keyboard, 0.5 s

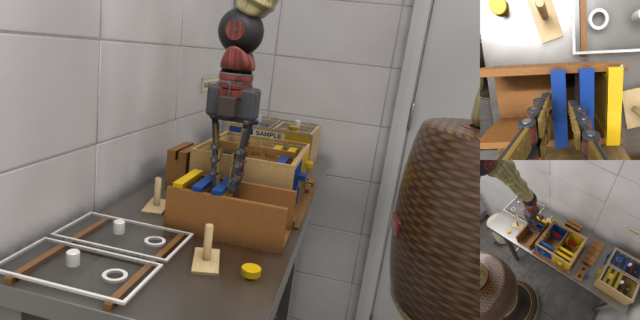R -1 250 861, 0 100 0, -96 0 26, 23. Base. Camera 349, 3 24 97, 99 -11 0

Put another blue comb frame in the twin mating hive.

> w1 x11
